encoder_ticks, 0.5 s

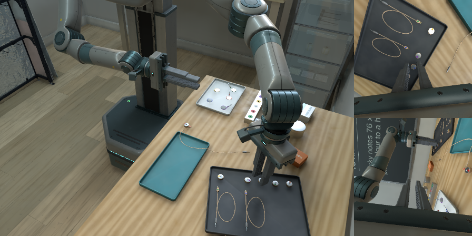R joints 43 -15 -84 79 55 -7 76, 385 498 144, 0 100 0, 0 0 -100, 16. L joints 71 63 -77 36 88 -80 -63, 565 793 35, 0 0 -100, -58 -82 0, 22. Torso joints 710. Camera 1120 831 721, -65 -36 -67, -48 88 0
2536,1882,1095,2951,2678,1967,2910,16,2850,2761,1169,2455,3053,1137,1331,22,710

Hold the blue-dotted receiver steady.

2536,1882,1095,2951,2678,1967,2910,16,2828,2756,1175,2448,3059,1159,1355,22,710
